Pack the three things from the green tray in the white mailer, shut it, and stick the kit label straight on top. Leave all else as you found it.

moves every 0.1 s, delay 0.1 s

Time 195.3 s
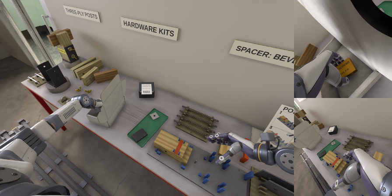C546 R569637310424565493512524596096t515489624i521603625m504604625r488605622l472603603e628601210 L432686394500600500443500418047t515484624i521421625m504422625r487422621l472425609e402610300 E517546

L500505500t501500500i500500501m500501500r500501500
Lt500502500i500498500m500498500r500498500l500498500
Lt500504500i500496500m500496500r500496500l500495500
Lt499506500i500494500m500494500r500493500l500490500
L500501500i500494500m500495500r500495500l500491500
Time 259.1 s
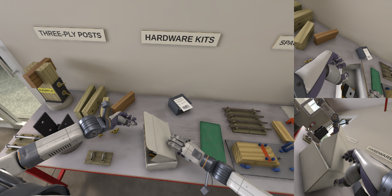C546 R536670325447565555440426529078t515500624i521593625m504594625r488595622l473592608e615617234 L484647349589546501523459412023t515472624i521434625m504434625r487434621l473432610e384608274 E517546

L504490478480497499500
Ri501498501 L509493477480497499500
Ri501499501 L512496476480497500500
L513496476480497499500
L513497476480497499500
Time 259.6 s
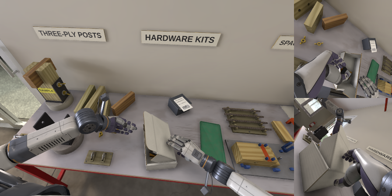C546 R536670325447565555440426529079t515500624i521593626m504594625r488595622l473593608e615617234 L486642337589544491527431433023t515472624i521434625m504434625r487434621l473432610e382603277 E517546

L512497477480497499500
Ri500498500 L512497477480497499500
L511497478481497500500
L510497482485497500500
L506498488490498500500
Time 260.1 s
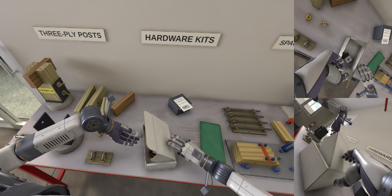C546 R536670325447565555440426529079t515500624i521594626m504594625r488595622l473593608e615617234 L492640325591538482529412463023t515472624i521434625m504434625r487434621l473432610e386607281 E517546

L503499494
L501500498498500500500
hold
hold
L498496500
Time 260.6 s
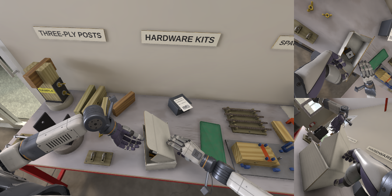C546 R536670325447565555440426529079t515500624i521594625m504594625r488595622l473593608e615617234 L494639322591536480530409472023t515472624i521434625m504434625r487434621l473432610e387609282 E517546

L498491500500501499500
L503488502500503499500
L510488503500503500500
R500501501 L513493503500503500500
L512499502
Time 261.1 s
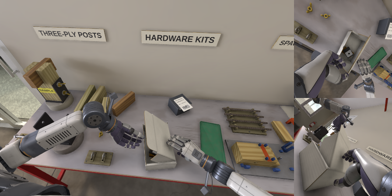C546 R536670325447565555439426529079t515500624i521594625m504594625r488595622l473593608e615617234 L495635322591536477529409471023t515472624i521434625m504434625r487434621l473432610e389609284 E517546

L507501501500501500500
hold
hold
hold
hold
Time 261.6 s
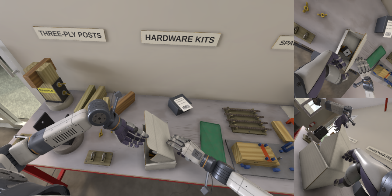C546 R536670326447565555440426529079t515500624i521594625m504594625r488595622l473593608e615617234 L498634322590536476528409471023t515472624i521434625m504434625r487434621l473432610e392611286 E517546

hold
L505504501
L509508501
L512510501
L511510501
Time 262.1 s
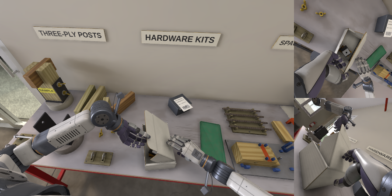C546 R536670326447565555439426529079t515500624i521594625m504594625r488595622l473593608e615617234 L501636323590536476528409471023t515472624i521434625m504434625r487434621l473432610e393612287 E517546

Ri500499500 L507507501
hold
L500500500
Lt500495500i500504500m500504500r500505500l500505500
hold
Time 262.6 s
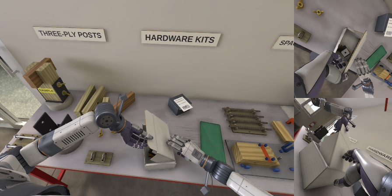C546 R536670326447565555439426529079t515500624i521594625m504594625r488595622l473593608e615617234 L503639323590536476528409471023t515472624i521434625m504434625r487434621l473432610e396615287 E517546

L501499500i500505500r500505500l500505500
Ri501499500 Lt499501500i500505500m500504500r500505500l500506500
Li500505500m500504500r500505500l500506500
Li500505500m500504500r500505500l500506500
Lt500501500i500505500m500504500r500505500l500506500
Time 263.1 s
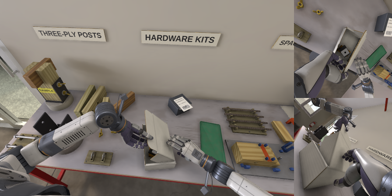C546 R536670326447565555439426529079t515500624i521594625m504594625r488595622l473593608e615617234 L503638323590536476528409471014t515470624i521442625m504441625r487442622l472441610e396615287 E517546

Li500505500m500504500r500505500l500505500
Li500500499m500504500r500505500
Ri500498501 Li500499499m500504500
Lm500504500
Lt500494499i500503499m501500500r500502500l500501500
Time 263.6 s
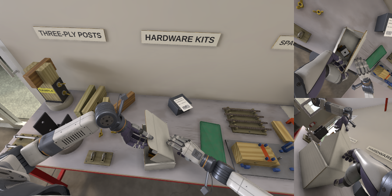C546 R536670326447565555439426529079t515500624i521594625m504594625r488595622l473593608e615617234 L503638323590536476528409471011t515471624i521443625m504446625r487449622l472447610e396615287 E517546

Lt501485496i500508498m500501499r500501500
Lt501485496i499509498
L500500500500500501500t501490497i499507498
Ri501499500 L500499501501501506500t501491497i499510496
L501498501502502510500t501489496i500511495m500501499
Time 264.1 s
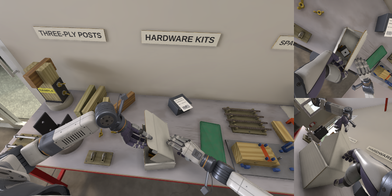C546 R536670326447565555440426529078t515500624i521593626m504594625r488595622l473593608e615617234 L503638323590537476530409471004t516465623i521444626m504448624r487450622l472448610e396615287 E517546

R499501499500501501500 L500499501t501488496i500511495m500502499
R498500499500502502500 L499501500500500499500t501486495i499512495
R496499498500503503500 L496505499498499491500t501483494i499513495m501502499
R495499498501503504500 L494508499498499486500t501481493i499514494
R495500497501503504500i500500499 L493509499498499485500t501482493
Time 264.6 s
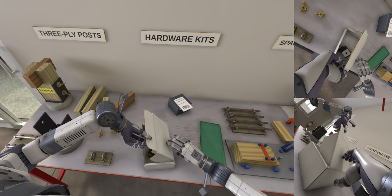C546 R535670325447563557443424531078t515500624i521592626m504594625r488595622l473593608e614619232 L502639323589538475530409471001t516464623i521445625m504450623r487450622l472448610e397615289 E517546

R497500498i500501499 L495508499498499486500t501481493i498517493m500503499r500502500l500502500
R497500499500502502500 L496508500498499487500
R498500500500502502500i500502500 L496508500498499487500
R497500499500502502500 L496507500499499487500
R497500498 L496507499500500488500
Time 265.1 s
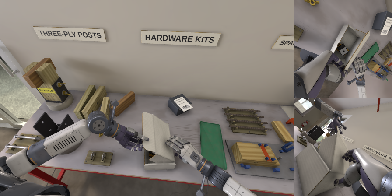C546 R534670324446560559448421533079t515500624i521594625m504594625r488595622l473593608e611622229 L500642322596515476509404474000t516464623i518447625m504450623r487452622l472450610e390614278 E517546

R497500499501501501500 L496507499501500488500
R498500499500501501500 L497507499501500487500
L497508500501500487500
R499500499 L497508500501500488500
R499500500500500499500 L497508500501500488500t499481493m500504499
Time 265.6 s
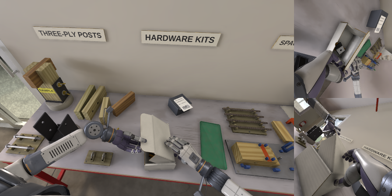C546 R533670324446559560449420533079t515500624i521594625m504594625r488595622l473593608e610623228 L498645322597496476489404473000t516464623i517447625m504450623r487452622l472450610e389615270 E517546

R499500500 L498508500501500488500
R499500500500500499500 L498508499501500487500
R500500500500499499500 L498508499501500487500
R500500500500499498500 L499508499501500487500
R500500500 L499508500501500487500
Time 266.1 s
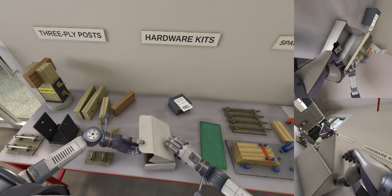C546 R532670324447560560448421533079t515500624i521594625m504594625r488595622l473593608e610623228 L497649322594477476470409471000t515464623i517447625m504451623r487452622l472450610e393621262 E517546

L500510500501500486500
L501512500501500485500
L502512500501500488500t498481493m501504498
R500500500499500499500 L503512500500500493500
L503512500500500498500
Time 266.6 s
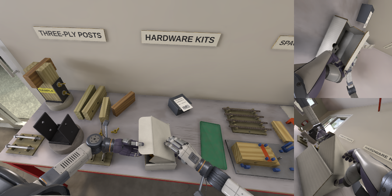C546 R532670324448561560447422533079t514500624i521594625m504594625r488595622l473593608e610622228 L497653322587458475452418470000t515464623i517447624m505451623r487452622l472450610e403629257 E517546

R499500500 L503511500500500503500t499485495i502512495m500503498
R498501500500499500500 L503510500499500509500t500495499i501503499m500501500
Rt504502501 L503509500499500515500t501501500i499498500m500498501r500499500l500499500
R498501501500500499500 L503508501498500519500t500502500i498495501m500495501r500496500l500496500
Rt506503501 L503506501498500520500t500503499i499492501m500493501r500494500l500495500
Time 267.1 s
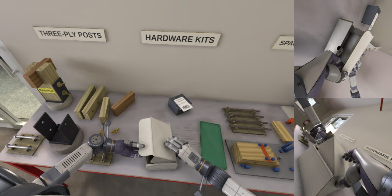C546 R532670324449562559445423533081t511498624i521594625m504594625r488595622l473593608e611622229 L498659322592469475462412471003t515468624i518449624m505452623r487451622l472449610e403628258 E517546

Rt506504501 L501505501499500521500t500506500i500488501m500490501r500487500l500483500
R498501500500499500500t506503501 L500505500499500521500t500506499i501490500m500490501
Rt506503501 L499504500499500521500i502492500m499490501r500491500l500490500
R499500500499499499500 L499504501498500520500m499493501r500493500l501496499
R499501500t505503501 L499503501499500521500i502498501
